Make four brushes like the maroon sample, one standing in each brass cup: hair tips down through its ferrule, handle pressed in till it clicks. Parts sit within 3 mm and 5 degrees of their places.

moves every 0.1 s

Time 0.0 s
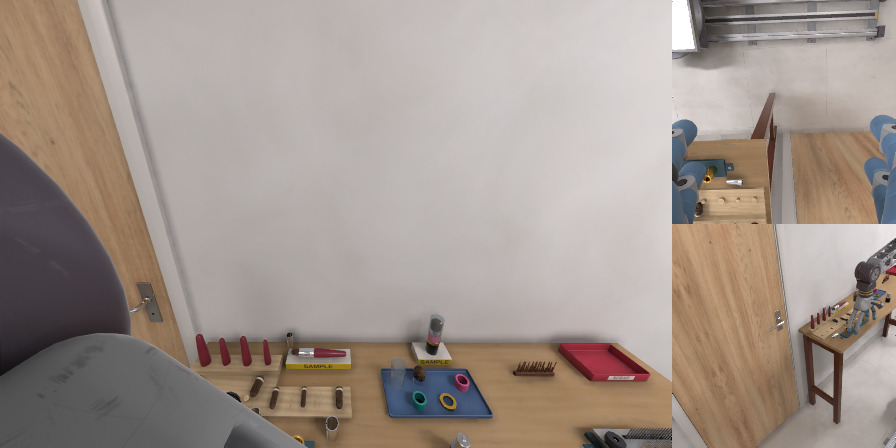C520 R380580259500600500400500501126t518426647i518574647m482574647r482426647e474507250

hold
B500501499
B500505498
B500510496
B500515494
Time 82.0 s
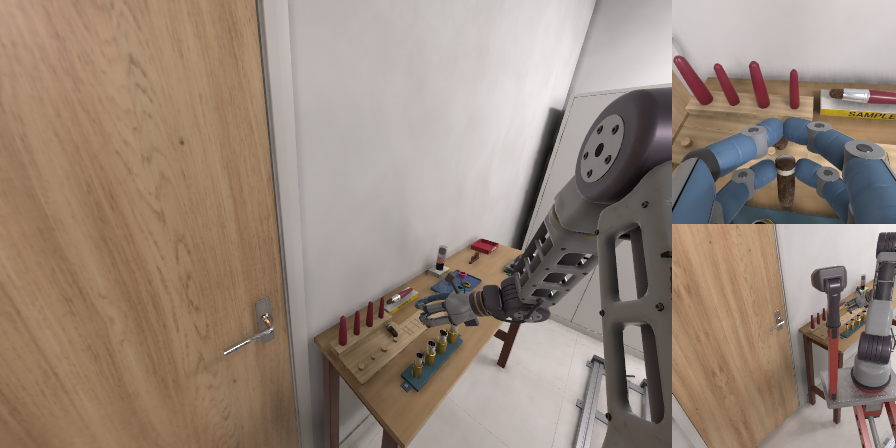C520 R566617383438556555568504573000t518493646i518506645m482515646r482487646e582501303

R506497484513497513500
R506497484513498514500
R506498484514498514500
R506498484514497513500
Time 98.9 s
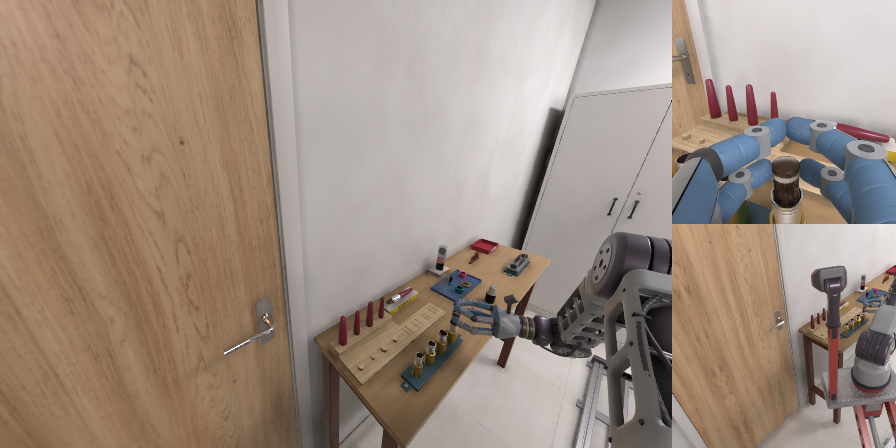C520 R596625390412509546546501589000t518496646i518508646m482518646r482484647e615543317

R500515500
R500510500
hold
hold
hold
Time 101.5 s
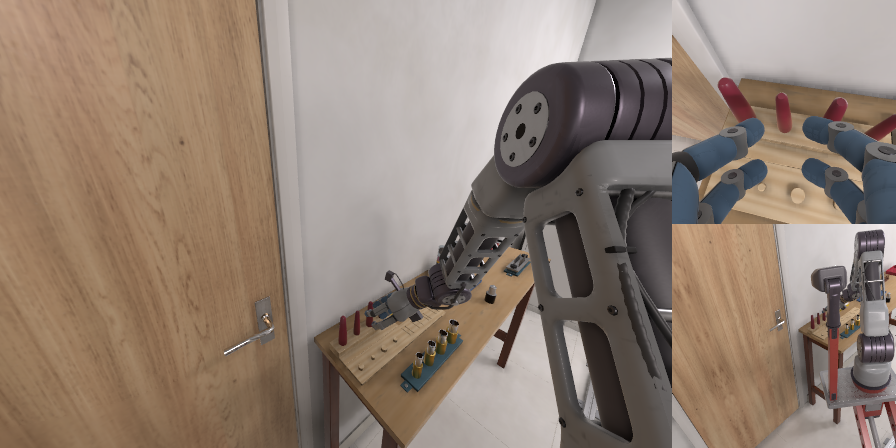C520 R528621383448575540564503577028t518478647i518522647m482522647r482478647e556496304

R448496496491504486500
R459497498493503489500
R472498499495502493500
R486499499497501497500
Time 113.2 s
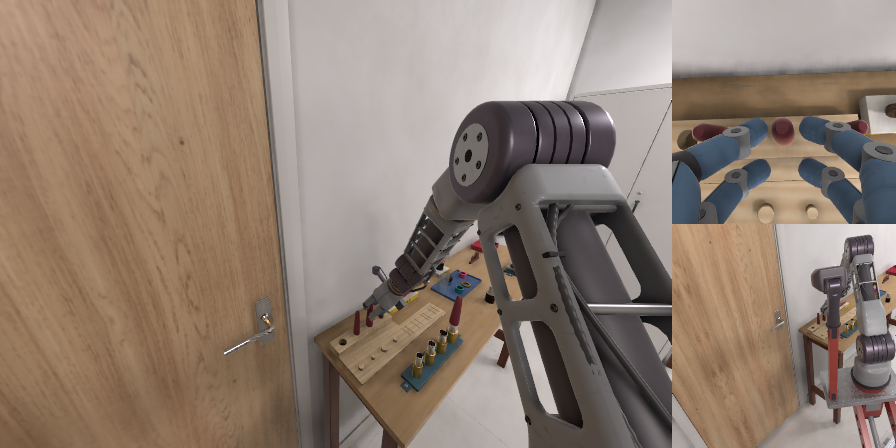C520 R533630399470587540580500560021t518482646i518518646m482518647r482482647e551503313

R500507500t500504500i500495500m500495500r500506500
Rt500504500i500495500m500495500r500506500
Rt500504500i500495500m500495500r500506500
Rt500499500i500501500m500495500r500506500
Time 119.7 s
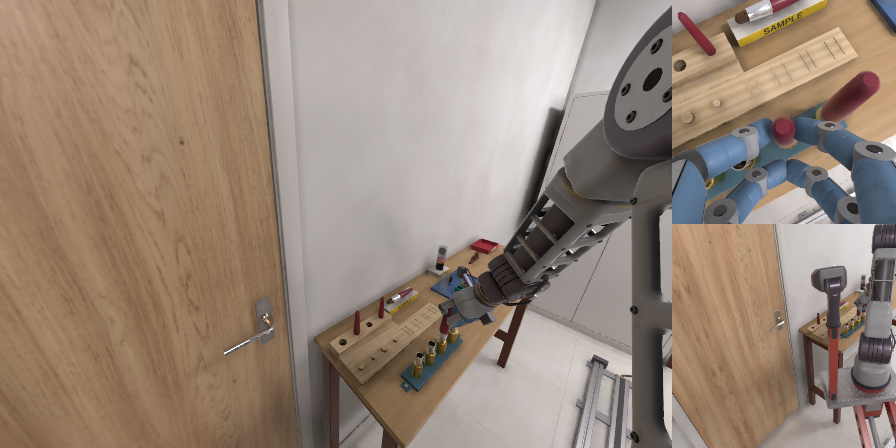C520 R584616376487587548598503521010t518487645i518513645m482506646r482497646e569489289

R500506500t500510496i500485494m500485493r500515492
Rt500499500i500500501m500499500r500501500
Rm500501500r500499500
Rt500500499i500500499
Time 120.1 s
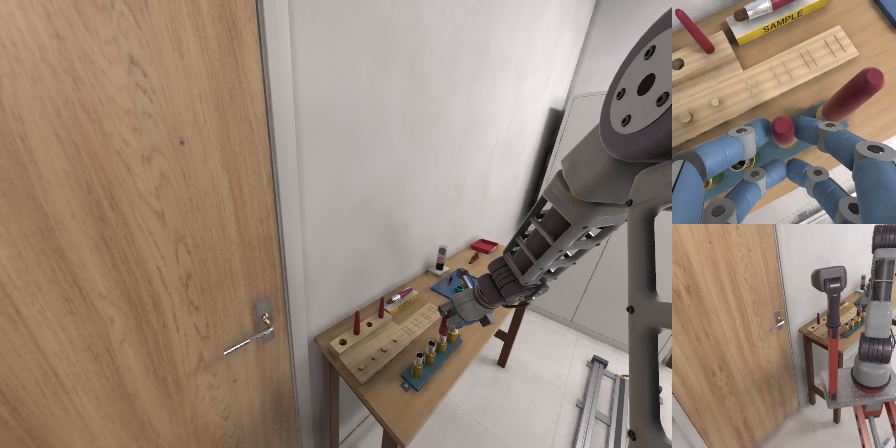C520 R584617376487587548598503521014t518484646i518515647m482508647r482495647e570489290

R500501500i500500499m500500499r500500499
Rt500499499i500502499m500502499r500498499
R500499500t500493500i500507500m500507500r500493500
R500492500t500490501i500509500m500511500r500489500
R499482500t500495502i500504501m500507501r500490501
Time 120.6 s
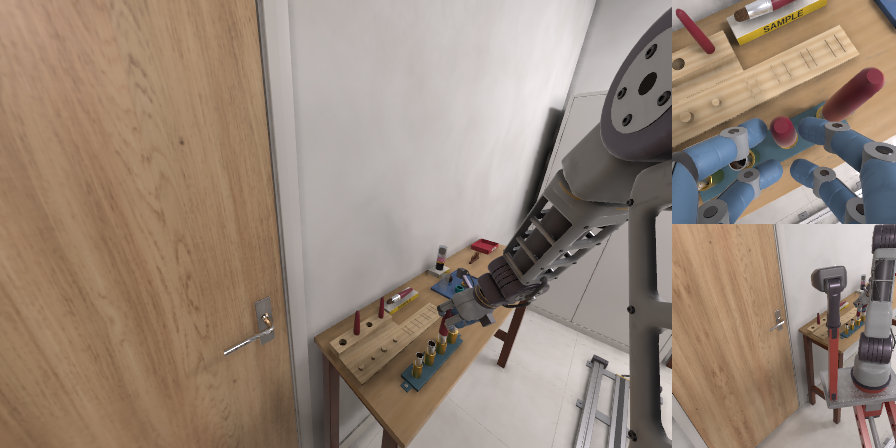C520 R584616376487587548598503521026t518478645i518520646m482514646r482489646e569489289

R493468502500499500500m500506500r500491500
R484462504500497499500
R470473507500494499500t500502500i500498500m500502500r500497500
R458491510500491500500t500502500
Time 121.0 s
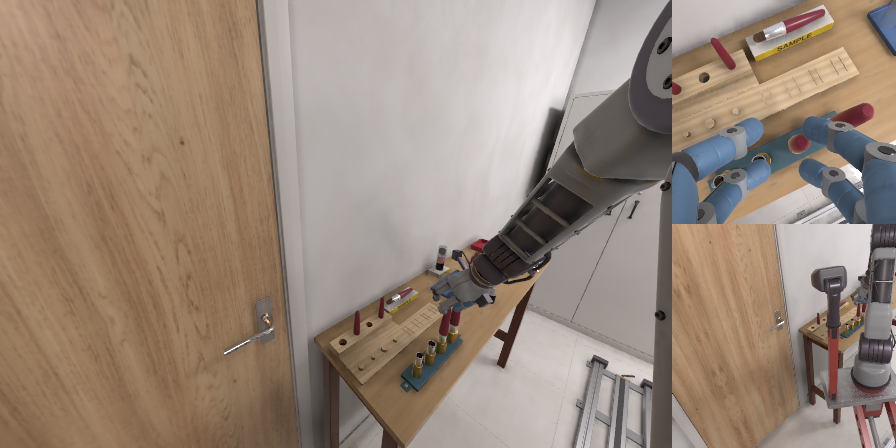C520 R577603377486587548597502526028t518478647i518521646m482520646r482481646e564484282

R450508512500490500500t500503500
R448516512500489500500
R447521512500489500500
R448521512501489500500
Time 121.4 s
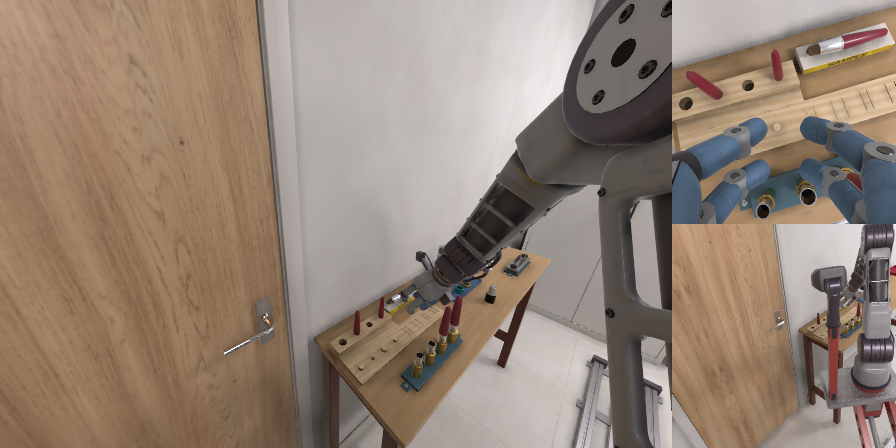C520 R555609382479587545592502540024t518480647i518520646m482520646r482480646e558487289

R448521512501489500500
R449521513500490500500
R449520512500490499500
R452519511500490499500
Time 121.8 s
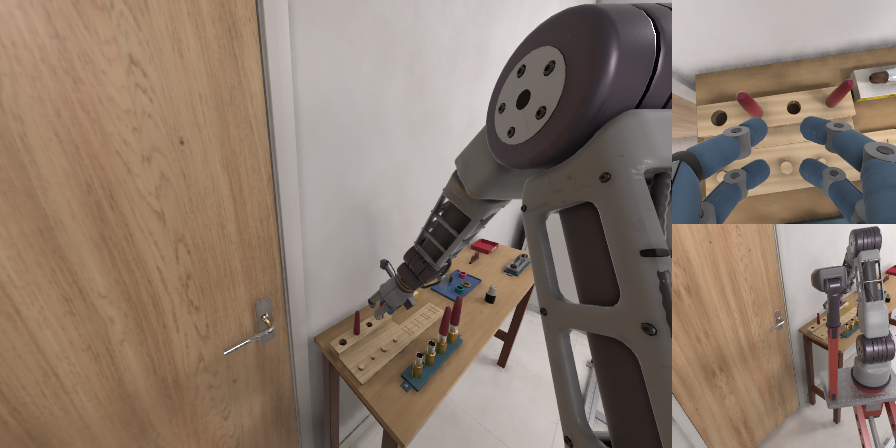C520 R533618387473587541585501553024t518480647i518520646m482520646r482480646e550492299

R463514509500492500500
R476509506500495501500
R488503503
R496502501500499500500
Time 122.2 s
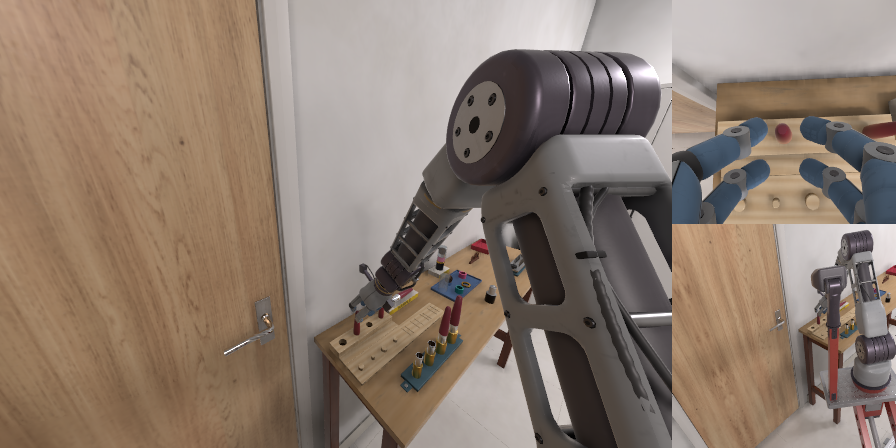C520 R521622389470587539580501560024t518480647i518520646m482520646r482480646e545495304

R500500500
hold
R501500500
R500505500501500500500
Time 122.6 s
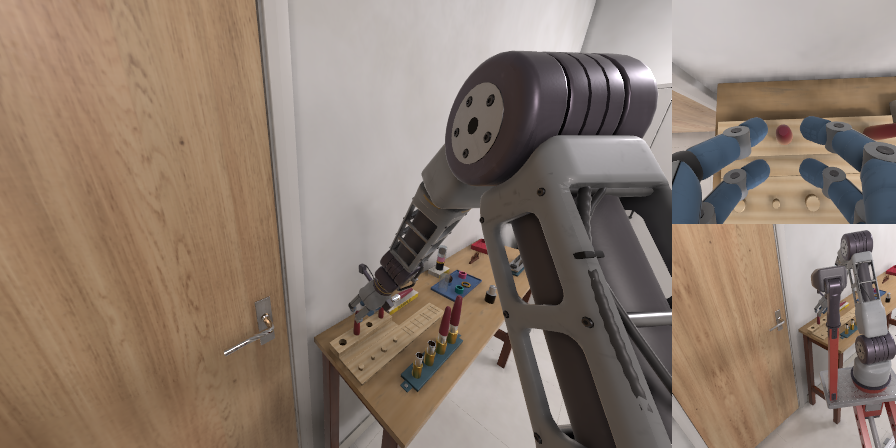C520 R521622390470587539580500560024t518480647i518520646m482520646r482480646e545496304

R500511500
R500517500
R500520500t500502500i500499500m500499500r500501500
R500518500t500506500i500495500m500495500r500505500
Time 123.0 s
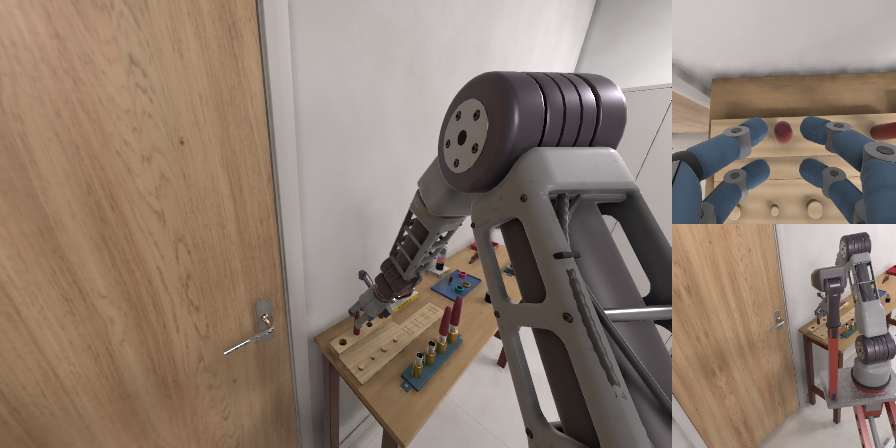C520 R521629390470587539580500560023t518481647i518520646m482520646r482480646e545499308

R500513500
R500507500t500506500i500495500m500495500r500505500
Rt500506500i500495500m500495500r500505500
R500500500t500501500i500498500m500495500r500505500
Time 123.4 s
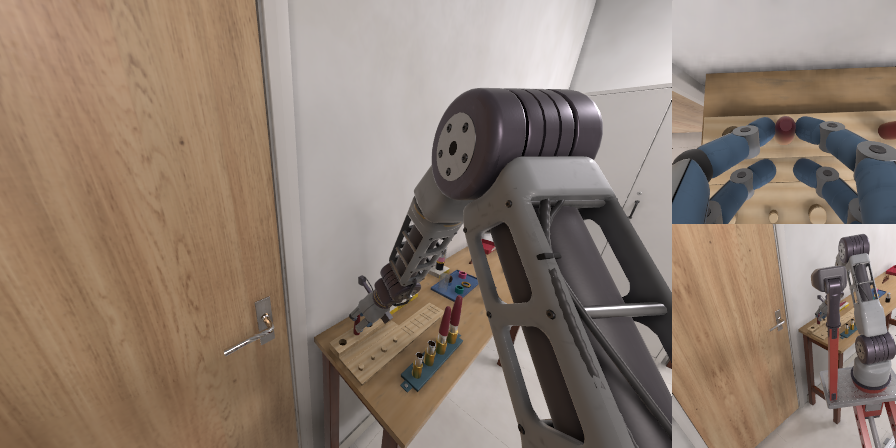C520 R521632390470587539580500560012t518487647i518516647m482514647r482486647e545500310

Ri500500499m500495500r500505500
Ri500500499m500495500r500505500
Rm500495500r500505500
Rm500495500r500505500
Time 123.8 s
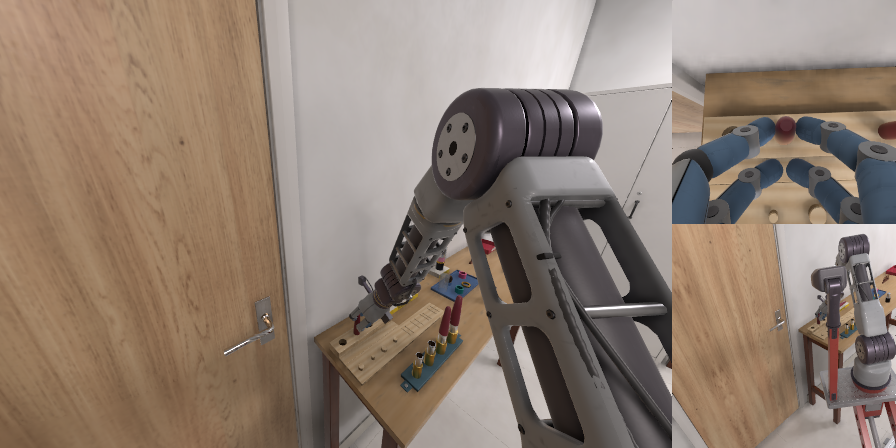C520 R521632390470587540580500560014t518487647i518517646m482508647r482492647e545500310

Rt500503499i500498499m500498499r500502499
Rt500507498i500492498m500494497r500506497
Rt500510496i500488496m500489494r500511494
Ri500486495m500488494r500512494
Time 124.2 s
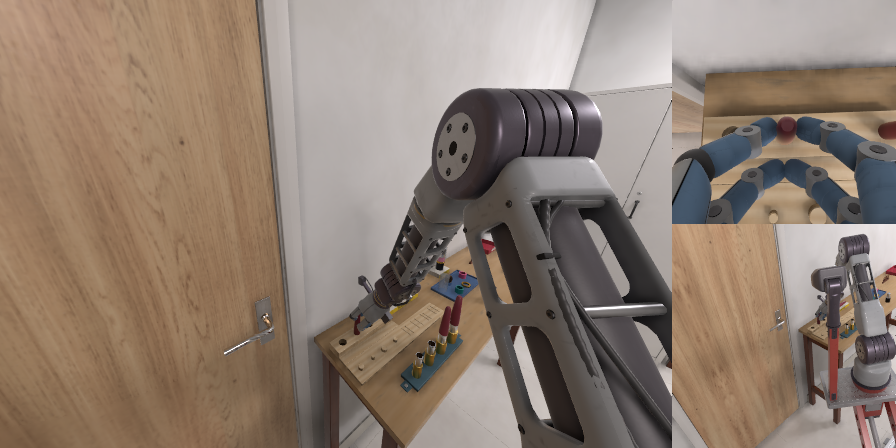C520 R521632390470587539580500560010t518489647i518516646m482506646r482494646e545500310

R500499500t500509496i500486495
R500493500
R500484500
R505472498
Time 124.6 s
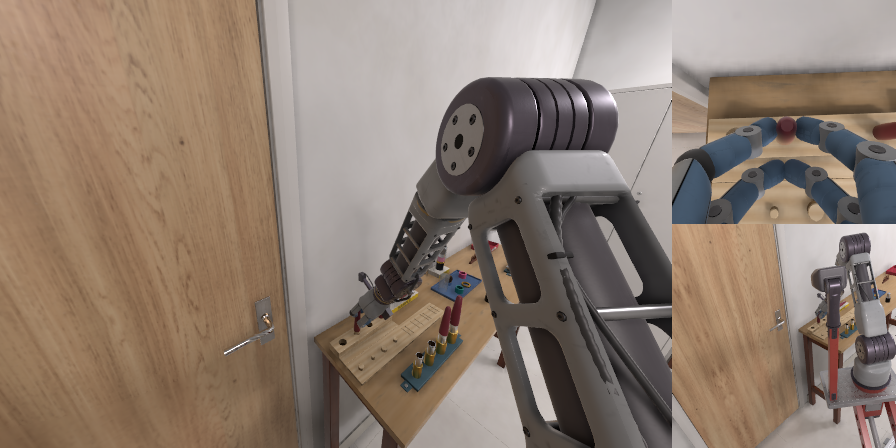C520 R521628389470587540580500560010t518489647i518515646m482506646r482494646e545499308

R512465495500501501500
R525467489500503501500
R537476484500504500500
R544484481500504500500
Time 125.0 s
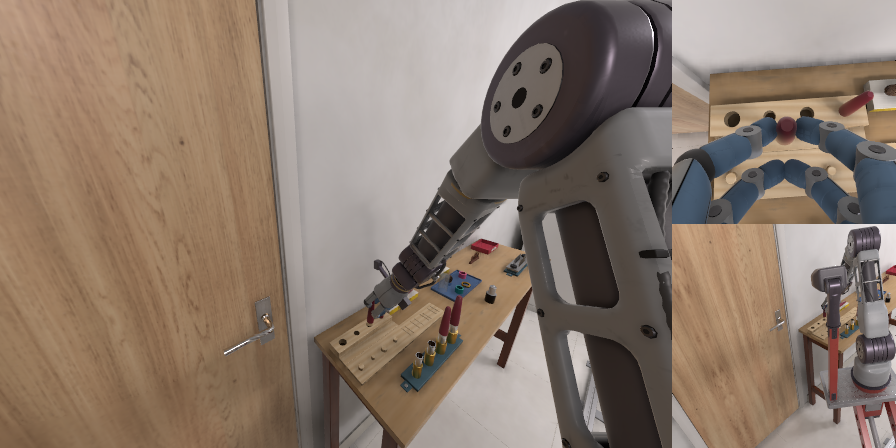C520 R533615385471586541582500557010t518489647i518515646m482506646r482494646e550491297

R546489480500504500500
R547490480500505500500
R547490480500505499500
R546490480499505499500
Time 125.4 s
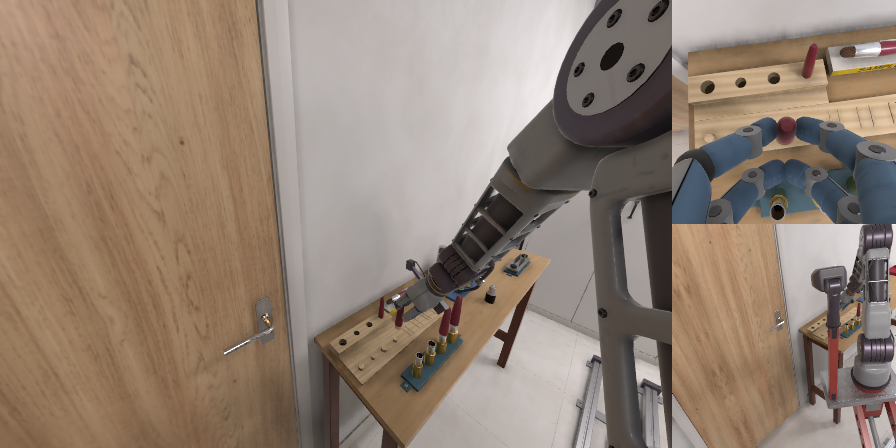C520 R553611376474586543586500551010t518489647i518515646m482506646r482494646e557486288

R545491481499505500500
R541494483500504500500
R534499486500503500500
R521507491
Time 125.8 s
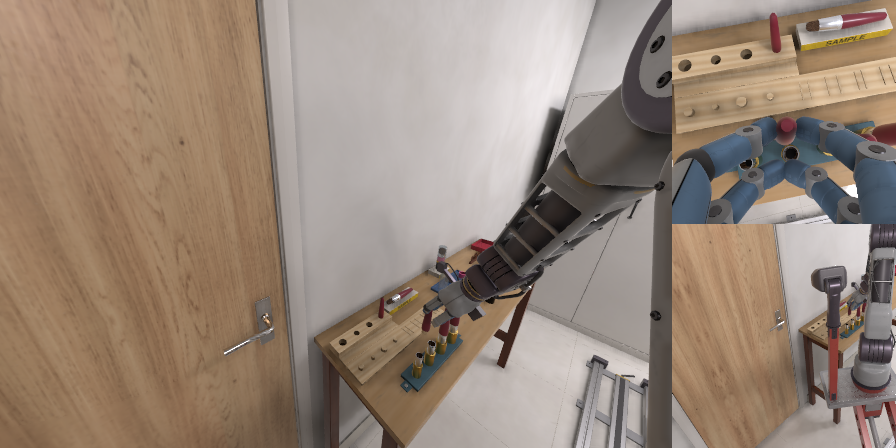C520 R569609370476586544588501547010t518489647i518515646m482506646r482494646e563484282

R510512496500502499500
R503510499500501499500
hold
hold
hold
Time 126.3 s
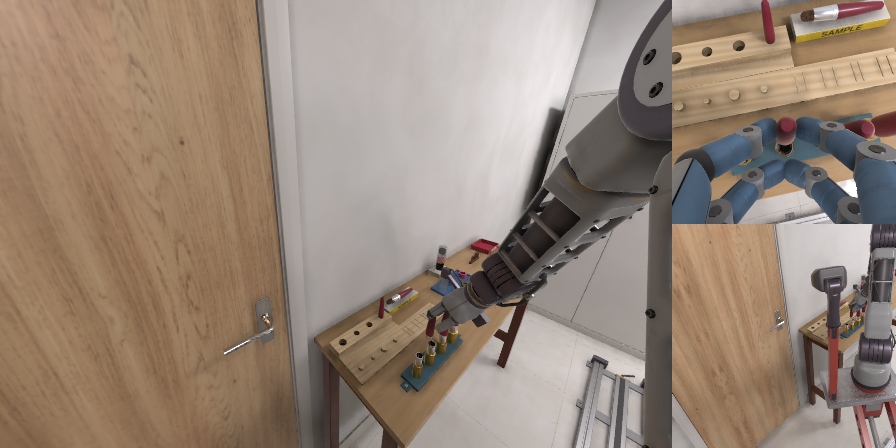C520 R571612369477587545589500546010t518489647i518515646m482506646r482494646e565485284

R501501497t500512495i500481492m500484492r500516492
R502503494500500499500t500513494i500480491m500483491r500517491
R502504493501500498500
R502505493t500514494m500483491r500517491
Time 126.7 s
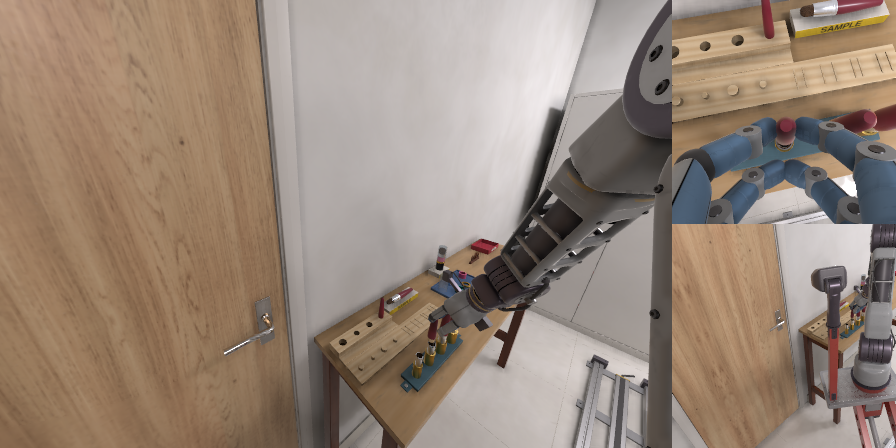C520 R571614367479587545589498546009t518489647i518515646m482505645r482495645e565485283

R501506495
R500507498
R499508500
R500508500
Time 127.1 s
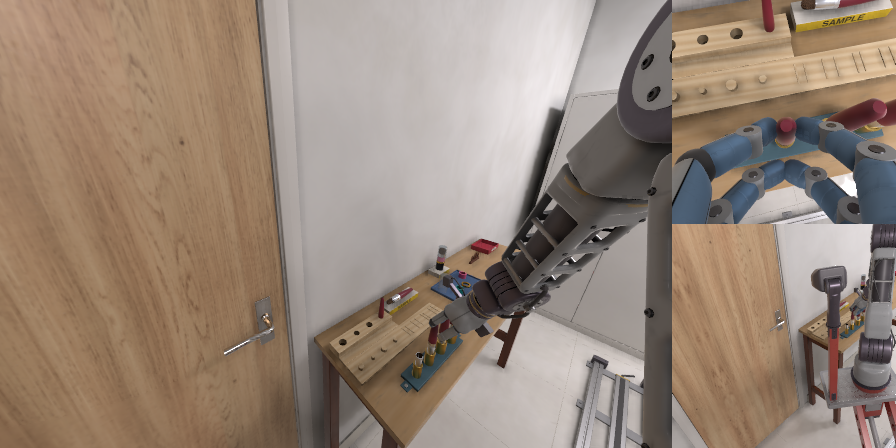C520 R572617366479587545589498546009t518489647i518515646m482505645r482495645e566486285

R500508500
R500506500
R500504500
hold
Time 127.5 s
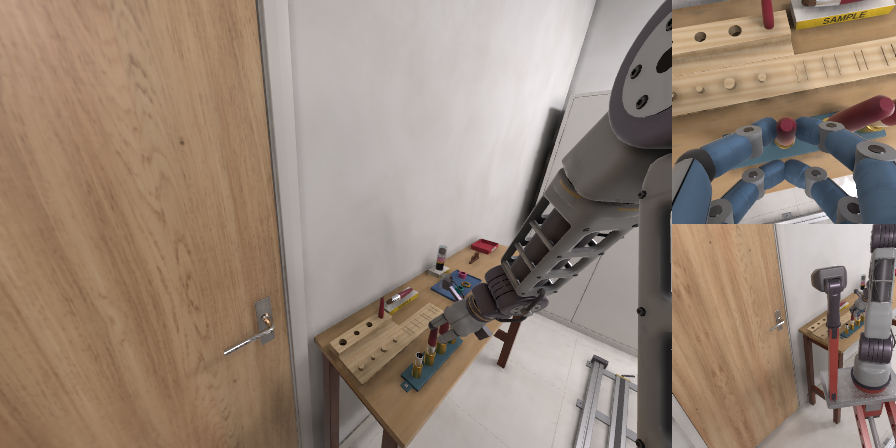C520 R572618366479586546589498546009t519489647i518515646m482505645r482495645e566487286

hold
R500503500t500517491i500475488m500478487r500522487
R500504500t500528483i500461475m500464474r500536474
R500507500t500535475i500452463m500456461r500544461
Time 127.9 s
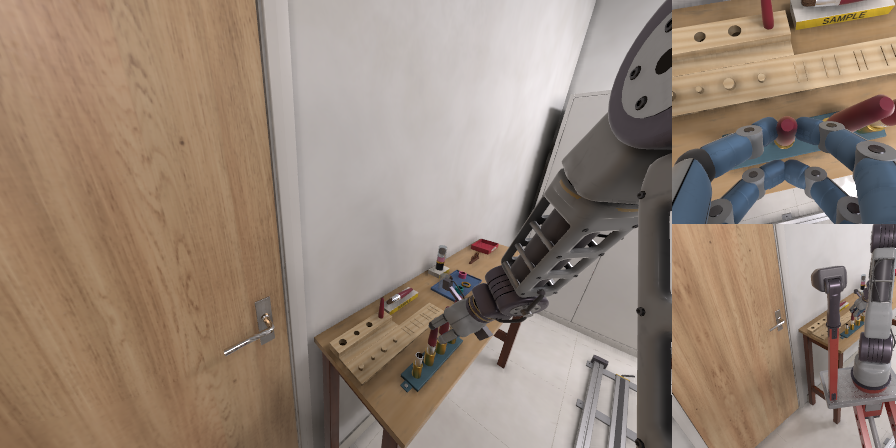C520 R572619366478586546589498546008t519490646i518514646m482505645r482495645e567487287

R500509500i500452462r500544460
R500511500m500456461
R499512500t499534477i500452463
R499512499t499535476i500452464r500544461
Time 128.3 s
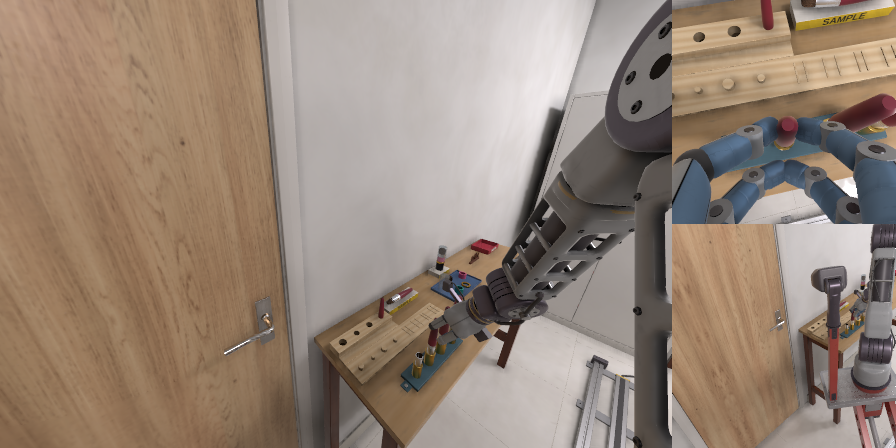C520 R572619366478586547589497546008t519491645i518514645m482504645r482496645e567487288

R499510499
R500505500
R500500500
R500496500
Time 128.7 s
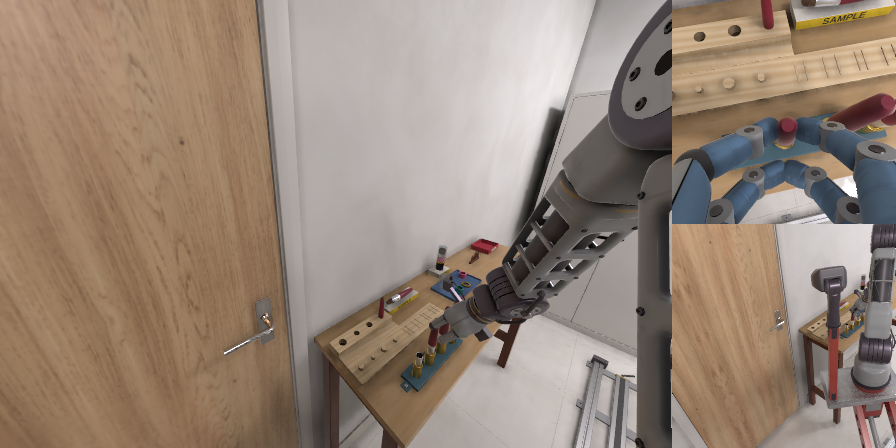C520 R572619366478586546589498546008t519491645i518514645m482504645r482496645e567487287

R500494500
R500494500
hold
hold
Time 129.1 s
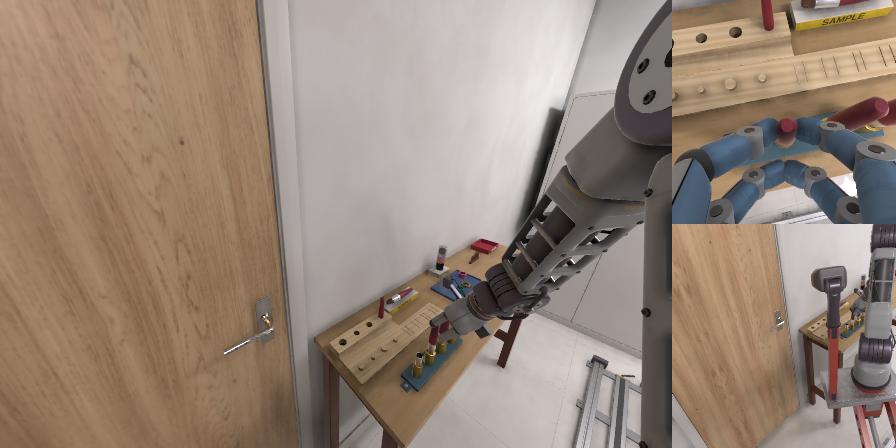C520 R572617366479587545589498546008t519491645i518514645m482504645r482496645e566486285

hold
R500503500t500519490i500472486m500474484r500526484
R500506500t501500500i500499500m500499500r500501500
R500506500t500499500i500500501m500501500r500499500
Ri500500499
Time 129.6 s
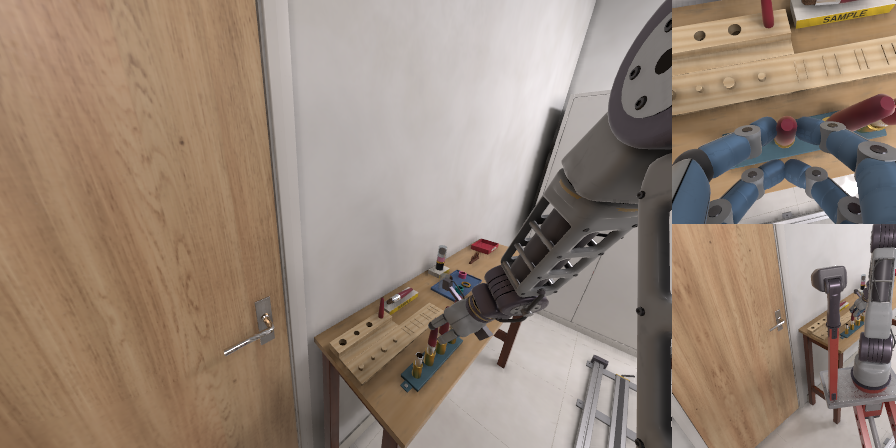C520 R572619366479587545589498546012t519488646i518516646m482506646r482494646e566487287

Rt499500499i500500499
Ri500500499m500500499r500500499
Rt500496500i500504500m500504500r500496500
R500499500t500492500i500508500m500511500r500489500
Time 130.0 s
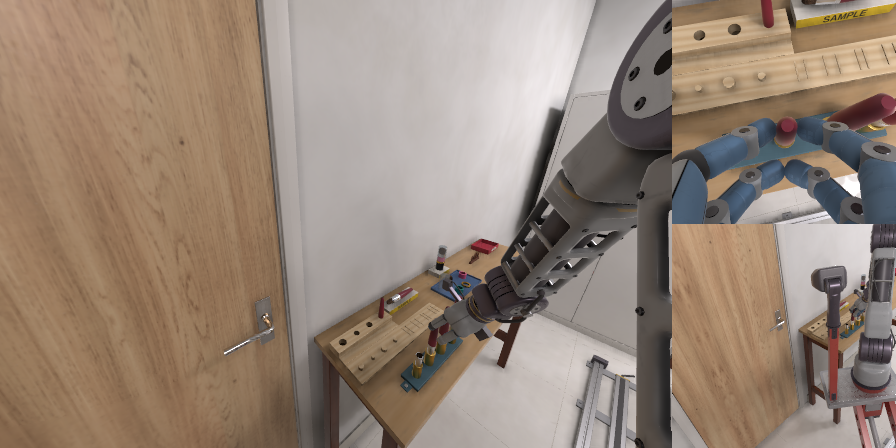C520 R572619366479587545589498546015t518487646i518518646m482508645r482492645e567487287

R500492500t500491501i500508501m500511501r500489501
R499484501t500496501i500504501r500491501
R499471502i500500501m500504501
R497463504r500499501
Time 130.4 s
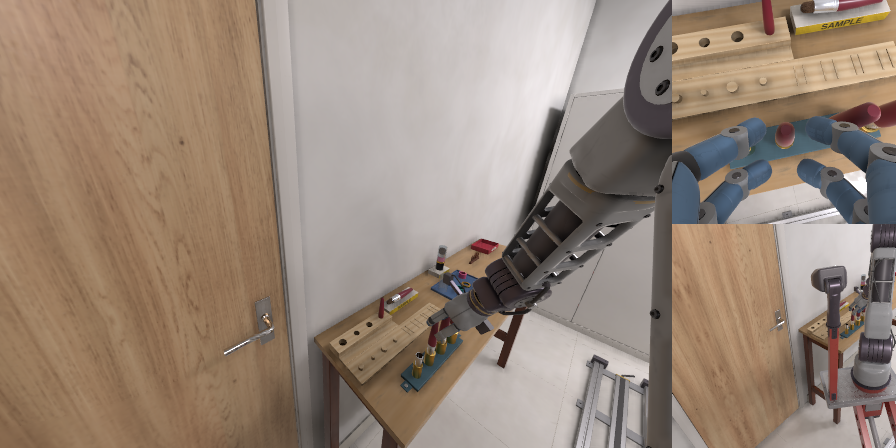C520 R571612366479587545589498546029t519480647i518524647m482518646r482481646e564484282

R492468512t500502500i500496500
R486483522t500503499i500497499m500497499r500503499
R480502532t500507498i500491497m500491497r500509497
R476515537t500499500i500497500m500501500r500499500
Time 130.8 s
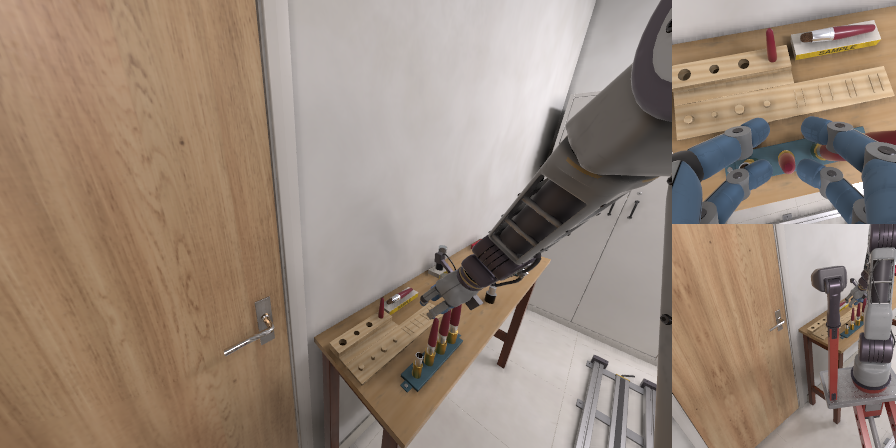C520 R566604375479587545589498546020t518483646i518520646m482516645r482484646e561484281

R474523540500500501500t500498501i500499501m500503501r500497501
R474523540
R474524540500501501500
R475523539
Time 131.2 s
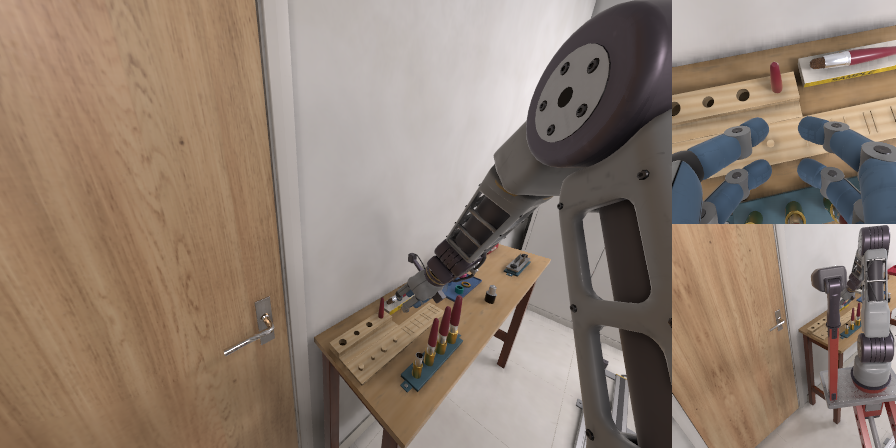C520 R555614391478587545589499546021t519481647i518519647m482518646r482482646e559492298

R476522538500500501500
R477521535
R482516527
R489510517500500500500
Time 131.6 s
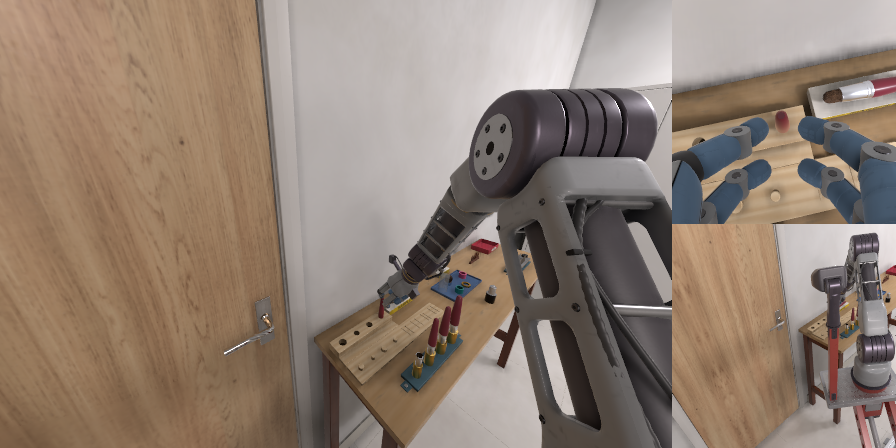C520 R546623405477587544589500546022t519481647i518519647m482518646r482482646e555501311

R495504508
hold
hold
hold
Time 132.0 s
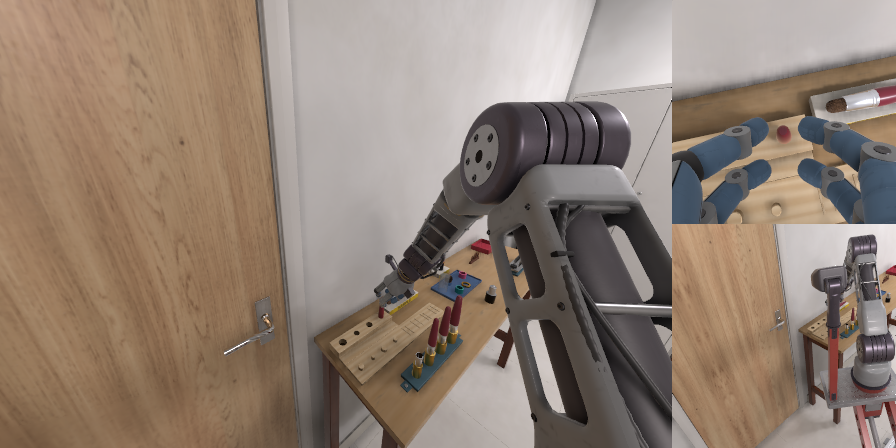C520 R544624408477587544589500546022t519481647i518519647m482518646r482482646e555503313

R500505500
R500510500
R499517500
R499520500t500502500i500498500m500499500r500501500
